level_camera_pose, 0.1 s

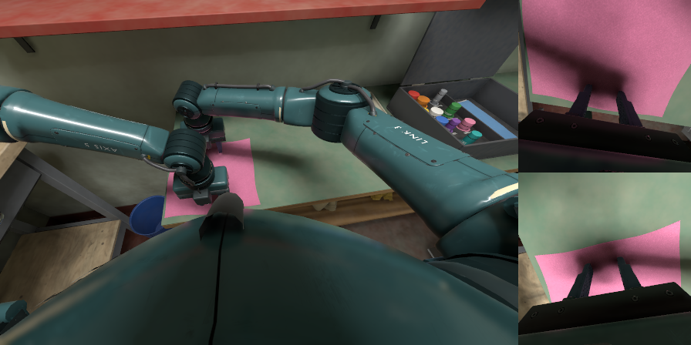R -153 444 401, -3 98 20, 99 0 15, 45. L -125 445 226, -1 100 8, 99 0 15, 45. Base. Head -8 55. Camera 459, 0 82 58, 100 0 0
R462611350497598520599500515045 L469611306499600508599500515045 B500500500 E500500

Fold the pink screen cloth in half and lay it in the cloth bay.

R462612350498598520599499515037 L469612306499600507599500515036
